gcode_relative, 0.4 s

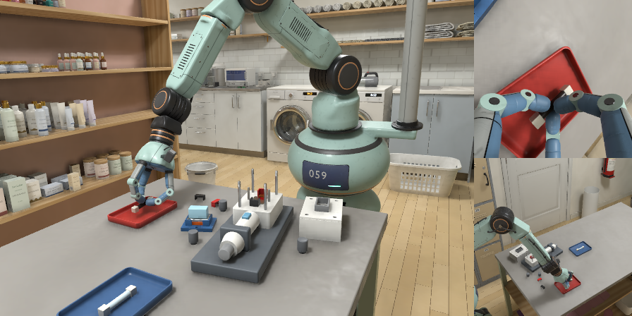R 531 -300 827, 51 -1 -86, 41 -88 26, 7, tips 0 -13 133, 9 5 131, -11 6 132. Base. Camera 1120 284 1145, -84 -47 -26, -48 88 -3

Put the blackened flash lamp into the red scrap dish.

G91 G1 X-0.2 Y-0.8 Z-14.5 A0.0 B0.0 C0.0 S4.3
